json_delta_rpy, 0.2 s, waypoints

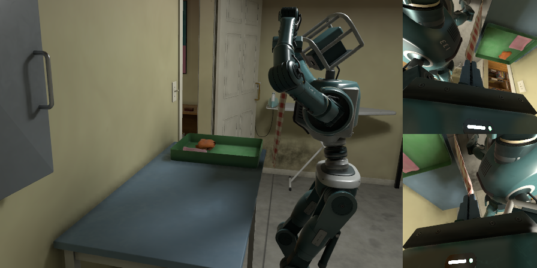R 213 -131 487, -4 47 -88, -100 -1 4, 2. L 215 127 490, -2 -47 -88, 100 -1 -2, 3. Base. Camera 217 1572 561, 22 -94 -25, -97 -24 2

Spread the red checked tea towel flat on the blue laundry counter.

{"right": {"position": {"x": 0.5, "y": 0.9, "z": 0.2}, "rotation": {"roll": -0.1, "pitch": 0.0, "yaw": 0.0}, "grip": 0.01}, "left": {"position": {"x": 0.6, "y": 1.1, "z": -0.1}, "grip": 0.05}, "base": {"forward": 7.1, "left": 19.9, "turn_left": 0.0}}
